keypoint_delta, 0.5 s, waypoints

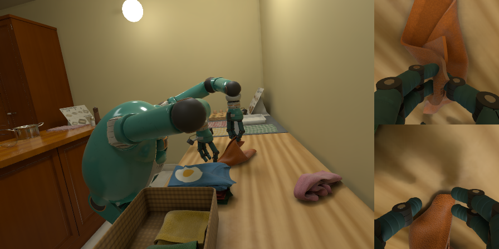R 65 326 851, 17 98 10, -53 1 85, 34, tips 0 -26 146, 12 25 147, -12 25 147. L 204 272 939, -1 100 0, 52 1 -85, 0, tips 0 9 146, 12 -5 148, -12 -5 148. Base. Camera 1156, -2 18 98, 99 12 0

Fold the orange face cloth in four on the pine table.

R499459500493502505479502495t500500500i500500500m500500500 Lt500481490i500515493m500516492 B500500500
